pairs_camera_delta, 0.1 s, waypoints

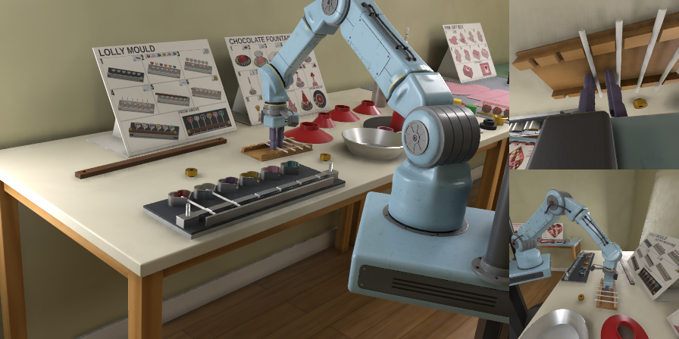R 57 -70 1668, -1 96 28, 75 -18 64, 15. Base. Camera 1303, 7 -94 -34

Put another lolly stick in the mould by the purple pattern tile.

position x=+0 y=+0 z=+0 rotation rx=+0.3 ry=-0.4 rz=+0.4 grip=-9 | base forward=+0 left=+0 turn_left=+0.0
